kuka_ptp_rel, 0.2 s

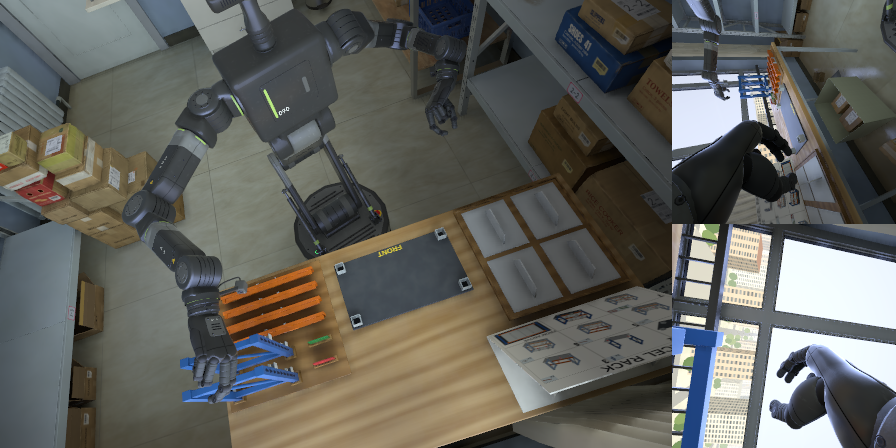R joints 80 58 -66 81 22 -46 -3, 674 -492 383, 53 -73 -42, 84 46 28, 33, tips 15 23 124, 24 71 125, 6 71 125, -10 40 66, -22 39 59. L joints -31 47 41 127 98 -64 -103, 339 359 174, 77 0 -64, 0 100 0, 24, tips 15 -27 124, 24 -67 125, 6 -66 125, -10 -40 66, -21 -39 60. Torso joints 366. Base. Camera 886 -177 1069, -47 8 -88, 51 84 -19

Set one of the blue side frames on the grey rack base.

R: PTP_REL {A1 2.48, A2 -6.43, A3 -0.11, A4 -7.00, A5 0.73, A6 -13.29, A7 1.48}
L: GRIP(23.6)
